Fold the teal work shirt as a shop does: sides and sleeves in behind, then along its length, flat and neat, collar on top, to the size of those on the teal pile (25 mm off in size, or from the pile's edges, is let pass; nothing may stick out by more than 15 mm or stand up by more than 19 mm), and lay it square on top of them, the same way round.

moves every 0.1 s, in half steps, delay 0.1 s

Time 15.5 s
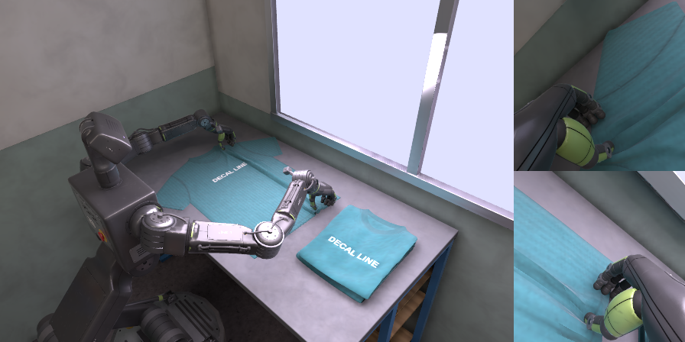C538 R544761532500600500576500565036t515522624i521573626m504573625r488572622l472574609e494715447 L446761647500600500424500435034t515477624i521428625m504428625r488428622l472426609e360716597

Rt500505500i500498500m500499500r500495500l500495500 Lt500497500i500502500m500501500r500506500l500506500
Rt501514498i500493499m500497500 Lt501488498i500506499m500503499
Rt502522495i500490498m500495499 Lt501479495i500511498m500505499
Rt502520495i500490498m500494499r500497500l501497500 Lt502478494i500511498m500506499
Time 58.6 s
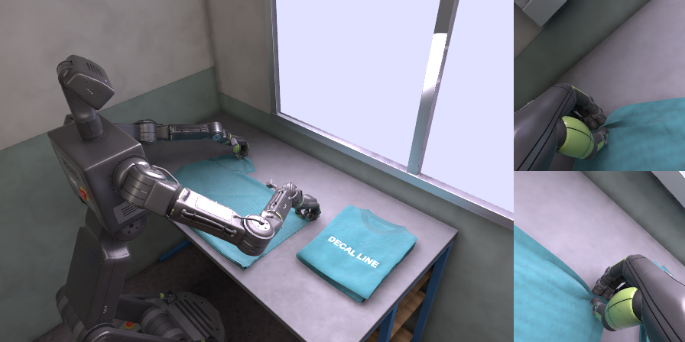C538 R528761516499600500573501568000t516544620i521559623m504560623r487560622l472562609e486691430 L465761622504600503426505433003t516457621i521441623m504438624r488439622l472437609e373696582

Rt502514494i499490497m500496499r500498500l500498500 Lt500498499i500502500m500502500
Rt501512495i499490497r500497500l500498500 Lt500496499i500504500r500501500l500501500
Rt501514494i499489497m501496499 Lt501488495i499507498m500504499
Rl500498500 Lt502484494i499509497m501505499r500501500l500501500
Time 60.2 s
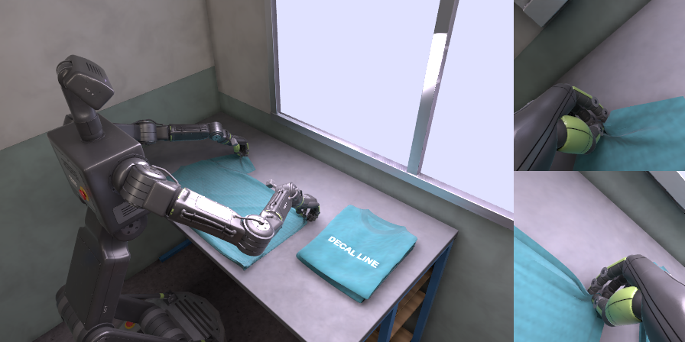C538 R528761516499600500573500568000t516550620i523558625m503555624r487552622l472554609e486691430 L465761622504600503426505433000t515446618i527446624m504447622r488447622l473445609e373696582

Ri499477490l500499500 Lt505481489i493516493
Rr500499500 Lt504490494m501506498l500501500
Rt506525485 Lt505490494
Lt502518511i501496503m500501502r500505500l500505500
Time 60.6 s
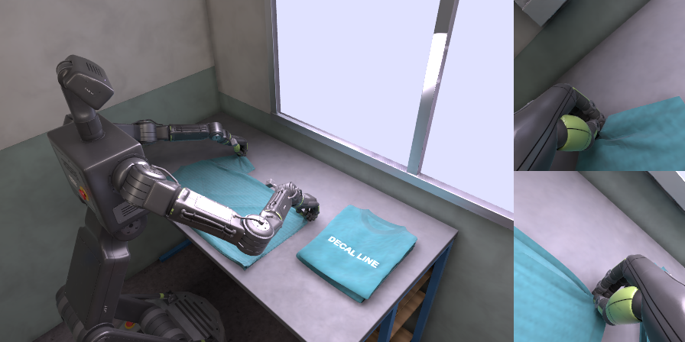C538 R528761516499600501573500568000t514551620i518559626m503555624r487551622l472553609e486691430 L464761622504600503426505433000t513437613i520452622m503448623r488448622l473446609e373696582

Li501496504m501502502
Rm502489495 Li501498503m501503502
Lt501514507i499503500m501505500
Lt501513507i499506499
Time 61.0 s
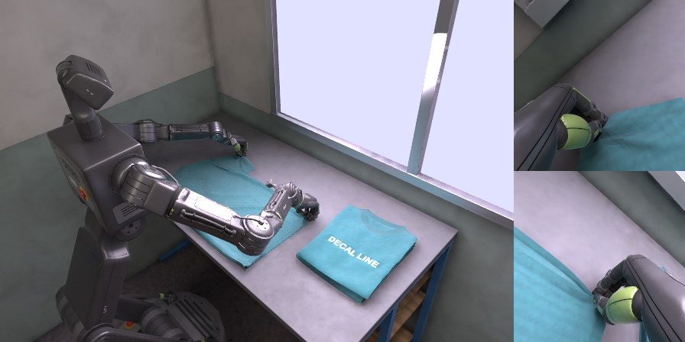C538 R528761516499600501573500568000t514551620i518559626m503556625r487551622l472553609e486691430 L465761622504600503426505433000t514441618i522447626m503450626r488453622l473451609e373696582

hold
Lt502509503i498507497m501504498
Lt503491495i496519492m501509495
Lt505478486i495526488m502513493
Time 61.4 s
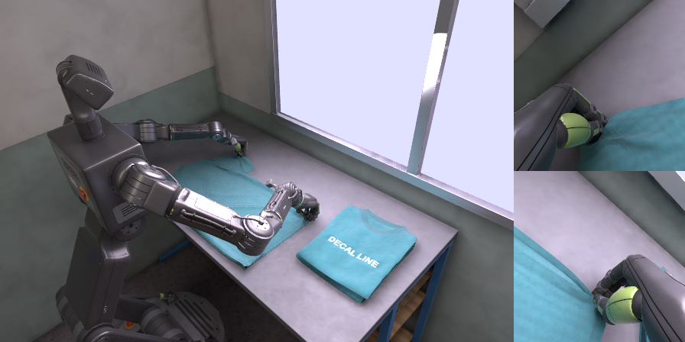C538 R528761516499600501573500568000t514551620i518559626m503556625r487551622l472553609e486691430 L465761622504600503426505433000t514442620i523447627m503451626r488453622l473451609e373696582

Lt506474484i494525487m502513493
Li494521489
hold
Lt506478486
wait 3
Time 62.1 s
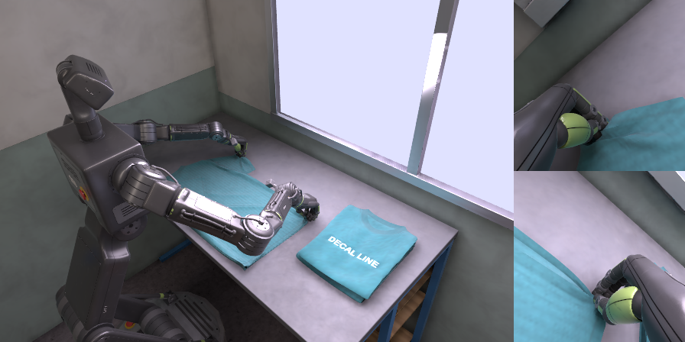C538 R528761516499600501573500568000t514551620i518559626m503556625r487551622l472553609e486691430 L465761622504600503426505433000t514439618i522452625m504453625r488453622l473451609e373696582

Lt506478485
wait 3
L498502498
R498502496 L498496498
R498500496 L498492498
L498492498
hold
hold
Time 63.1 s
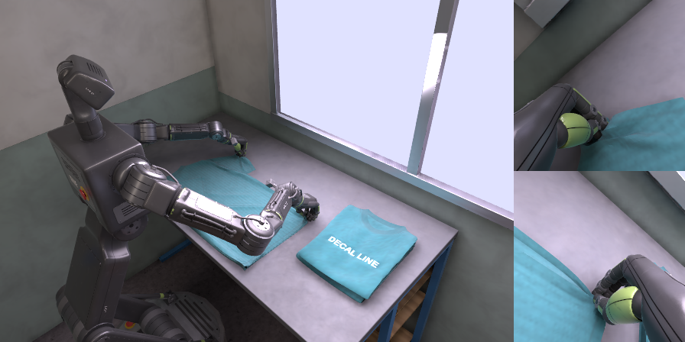C538 R528761516499600500573500568000t514551620i518559626m503556625r487551622l472553609e486691429 L465760622504600503426505432000t514439618i522452625m504453625r488453622l473451609e373695582

R498498498500500500500
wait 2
Ri501476489
hold
R498498500
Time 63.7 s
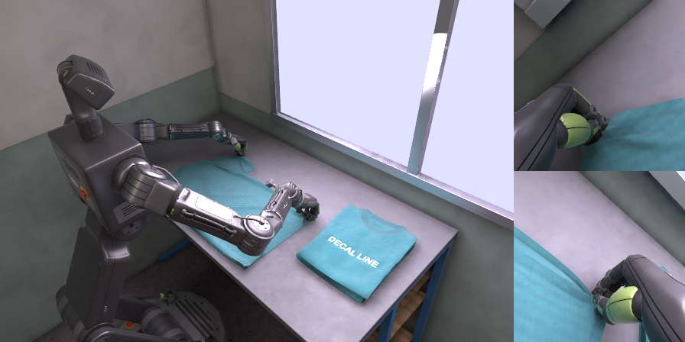C538 R528761516499600500573501568000t515551620i520560626m503556625r487551622l472553609e486691429 L465760622504600503426505432000t514439618i522452625m504453625r488453622l473451609e373695582

Rt503525484r500499500l500499500
Ri494477490
hold
hold
Ri496476489
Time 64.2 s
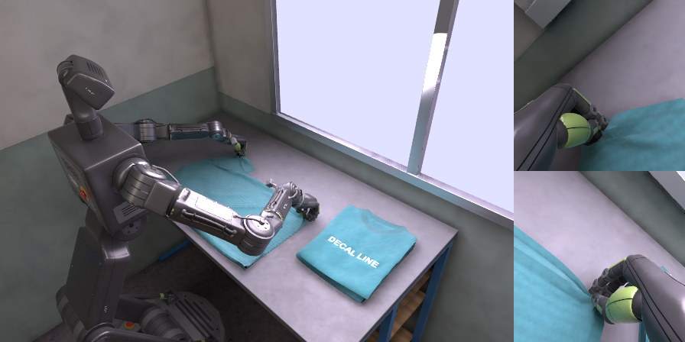C538 R528761516499600500573501568000t517551620i524559626m504555625r487550622l472552609e486691429 L465760622504600503426505433000t514439618i522452625m504453625r488453622l473451609e373695582

hold
hold
hold
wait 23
Rt504522487i498477490m501490496 L496494498t506479487
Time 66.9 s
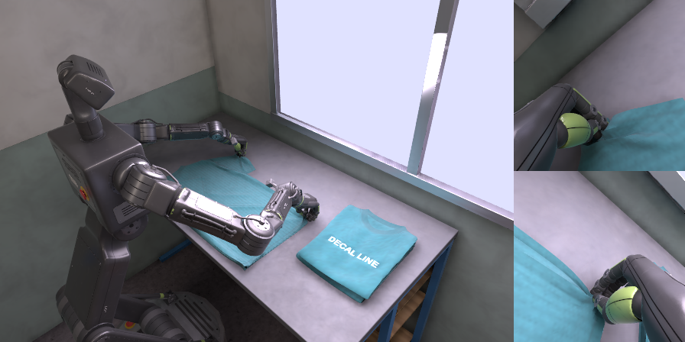C538 R528761516499600500573501568000t516551620i521559626m504555624r487550622l472552609e486691429 L465760622504600503426505432000t514439618i522452625m504453625r488453622l473451609e373695582

Rt502515492i499481493m501492497 L496490498500498502500t504490494i497514493m501507496r500498500l500498500
Rt501511495i496484494m501494498 L496488500t502513503i499498500m500495499r500492500l499492500
Rt500509496i493487495 L498488500498500500500t502519506i499497501m500495500r500494500l500495500
Rt500507497i496487495m501495498r500499500 L498488500t502529506i500487501m500489500r500489500l499487500
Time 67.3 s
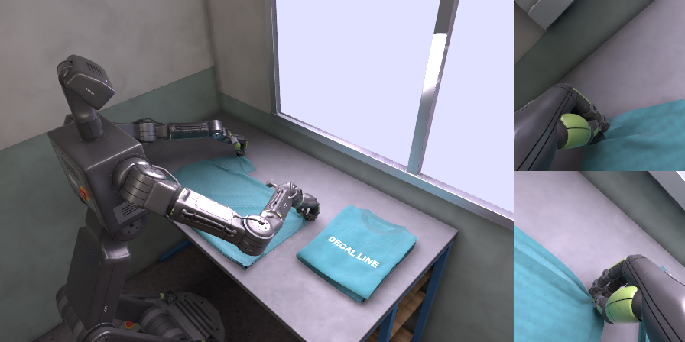C538 R528761516499600500573501568000t516551620i523559626m504554625r487550622l472552609e486691429 L464759622503600503427504432000t514440618i522452625m503451624r488449622l472447609e373695583

Rt500505498i498487495m501496498 L498488498t501523507i500492501m500492501r500495500l500495500
Rt500504499i498488496 L498490498t502528507i500484501m500488501r500492499l500490500
Rt500503499 L496490500t501525508i500487503m499489503r500497500l501498500
Rt500502499i497489496 L496490500t501532508i501482503m500486503r500490500l500492500
